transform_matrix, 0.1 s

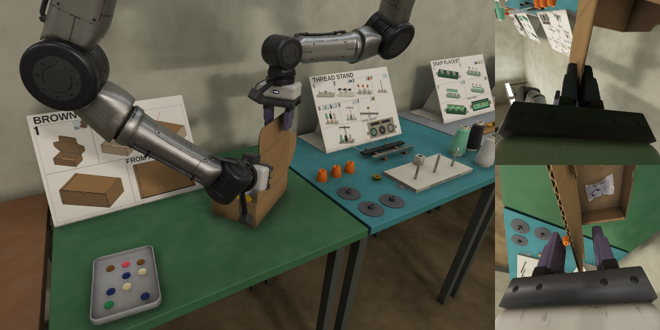R 194 -37 253, 0 0 -100, 81 58 0, 41. L 143 40 156, 55 -76 -34, 81 58 0, 7. Base. Camera -447 379 541, 78 -40 -48, -45 -89 0
right matrix: -0.582 0.813 0.000 0.194 0.813 0.582 -0.003 -0.037 -0.003 -0.002 -1.000 0.253; gripper: 0.041
left matrix: -0.201 0.812 0.547 0.143 0.276 0.583 -0.764 0.040 -0.940 -0.003 -0.341 0.156; gripper: 0.007
base: 0.000 0.000 0.000

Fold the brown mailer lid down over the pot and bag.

right matrix: -0.583 0.812 0.000 0.194 0.812 0.583 -0.003 -0.037 -0.002 -0.002 -1.000 0.253; gripper: 0.050
left matrix: -0.201 0.813 0.547 0.143 0.276 0.583 -0.764 0.040 -0.940 -0.003 -0.342 0.156; gripper: 0.000
